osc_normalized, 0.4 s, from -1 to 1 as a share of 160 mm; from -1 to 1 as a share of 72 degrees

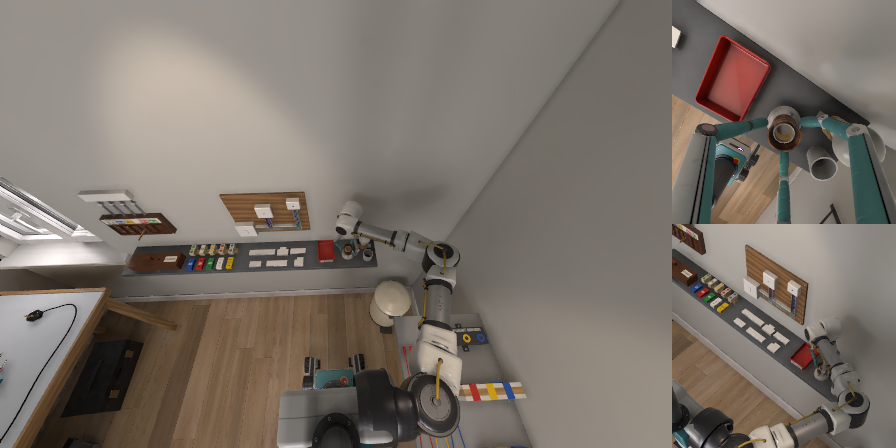R 636 -95 60, 0 0 -100, 5 -100 0, 56, tips 0 -34 200, 30 17 200, -30 17 200. Base. Camera 64 -10 1059, 59 -2 -81, -5 -100 0

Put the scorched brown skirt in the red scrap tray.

[0.003, 0.000, -0.001, 0.000, 0.002, -0.002, 0.48, 0.000, 0.037, 0.000, -0.026, -0.016, 0.000, 0.034, -0.021, 0.003, 0.000, 0.000, 0.000]
